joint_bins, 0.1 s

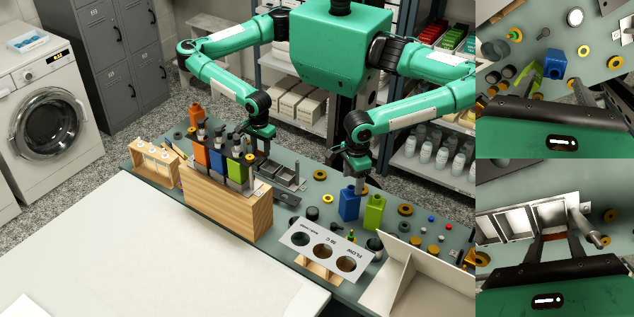R joints 88 25 -97 109 -94 83 85, 501 -35 51, 0 1 -100, -1 -100 -1, 45. L joints 122 59 -125 107 -77 79 6, 551 357 152, 0 0 -100, -59 -81 0, 72. Torso joints 620. Base. Camera 1535 810 1162, -56 -52 -65, -64 77 -7

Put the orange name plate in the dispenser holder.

128 128 128 128 128 128 128 127 128 128 128 128 128 128 128 167 128 128 128 128
